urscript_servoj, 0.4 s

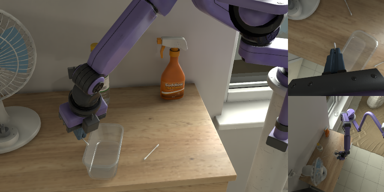R joints -23 -47 54 79 -31 50 -75, 373 466 112, 39 -10 -92, -26 -96 0, 1. Camera -112 820 624, 51 -64 -57, -78 -62 0
servoj([-0.3939, -0.8143, 0.9377, 1.3708, -0.5479, 0.8667, -1.3003])
rq_move(252)

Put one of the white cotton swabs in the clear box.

servoj([-0.3008, -0.9290, 0.8970, 1.5300, -0.5364, 0.8256, -1.0888])
rq_move(255)
